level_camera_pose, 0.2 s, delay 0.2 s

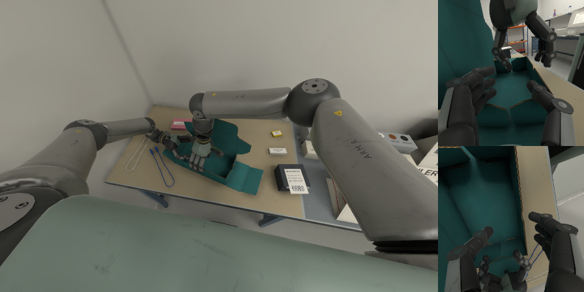R -72 606 324, -7 99 -13, -50 -15 -86, 75, tips 0 -42 145, 23 39 147, 0 51 147, -23 50 147. L -134 615 389, 91 5 -40, -40 20 -89, 56, tips 0 37 145, 23 -36 147, 0 -36 147, -23 -34 146. Base. Head 11 56. Camera 703, 0 83 56, 100 0 0
R482651331493599487450485414075t500500500i500500500m500500500r500500500 L466654347591505460460520411056t500500500i500500500m500500500r500500500 B500500500 E500500

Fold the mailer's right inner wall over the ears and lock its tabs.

R494643327485598486432480429058t500504500i500497500m500497500r500498500 L466658347592505460460520411060t500504500r500497500
